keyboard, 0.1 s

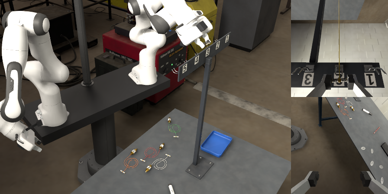R -511 1096 1156, 71 70 -2, 32 -35 -88, 80. L 264 619 1300, 61 62 -50, 63 0 78, 29. Camera 1259, 0 57 82, 100 -1 0

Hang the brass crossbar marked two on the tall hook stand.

L> d4 f3 s3 x29
